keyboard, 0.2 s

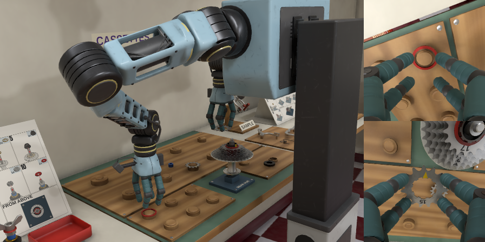R 124 359 1240, -1 100 1, -59 0 -80, 38, tips 19 -27 131, 19 27 131, -19 26 131, -19 -27 131. L -110 477 933, 0 100 0, -47 0 88, 25, tips 19 21 131, 19 -21 131, -19 -21 131, -19 21 131. Base. Camera 530, -1 27 96, 100 4 0

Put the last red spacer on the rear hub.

R> d10 r6 s42 e1 x15
